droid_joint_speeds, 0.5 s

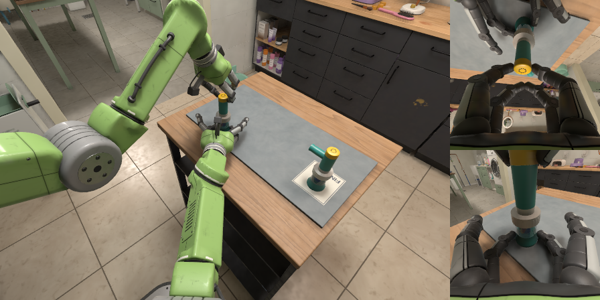R joints -48 22 -6 65 -54 -7 149, 557 296 45, 72 67 -21, 68 -73 -1, 126, tips 18 -78 145, 18 74 147, -18 30 150, -18 -25 150. L joints 12 -14 60 76 37 -114 -53, 578 308 152, 48 11 -87, -22 98 0, 25, tips 19 16 146, 18 -25 146, -18 -6 146, -18 6 146. Torso joints 743. Base. Camera 211 -125 528, 43 51 -75, 76 -65 0

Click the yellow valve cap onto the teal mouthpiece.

[0.00, 0.00, 0.00, 0.00, 0.00, 0.00, 0.00, 0.00, 0.000, 0.006, 0.002, 0.000, 0.000, 0.000, 0.000, 0.018, -0.005, 0.000, -0.020, -0.005, 0.00, 0.00, 0.00, 0.00, 0.00, 0.01, 0.00, 0.57, 0.000, 0.037, 0.002, 0.000, -0.034, 0.001, 0.000, -0.049, 0.002, 0.000, 0.050, 0.002, 0.000, 0.000, 0.000, 0.000]
